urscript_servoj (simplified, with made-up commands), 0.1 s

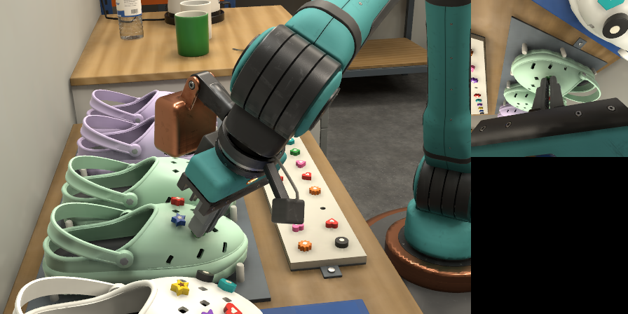R joints -69 18 88 -32 79 107, 438 662 89, 46 -23 -86, 50 86 4, 4. Camera 264 1238 446, 20 -89 -41, -98 -21 -3
servoj([-1.2035, 0.3085, 1.5362, -0.5525, 1.3850, 1.8684])
rq_move(245)

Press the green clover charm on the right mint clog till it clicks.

servoj([-1.2034, 0.3100, 1.5265, -0.5401, 1.3970, 1.8587])
rq_move(238)
